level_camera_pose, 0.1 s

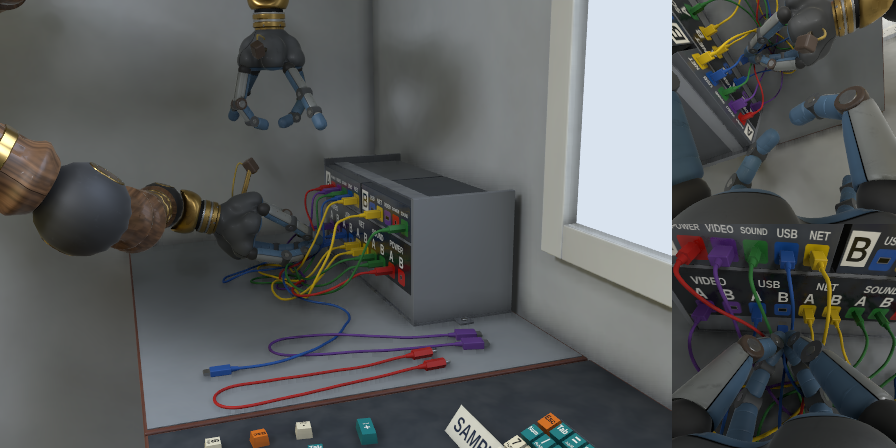R -59 337 1284, 91 32 26, 0 63 -78, 0, tips 0 -7 180, 9 3 183, 0 13 179, -14 -1 179. L -121 131 1343, 0 100 0, -78 0 -63, 24, tips 0 22 163, 146 0 158, 0 -22 163, -145 0 158. Base. Camera 1209, -1 23 97, 100 3 0
R485584571591532526500563422000t500500500i500500500m500500500r500500500 L470533586500600500422500437024t500500500i500500500m500500500r500500500 B500500500

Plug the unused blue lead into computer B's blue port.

R489584572592531524500561421000t500514492i477497488m500483490r516502491
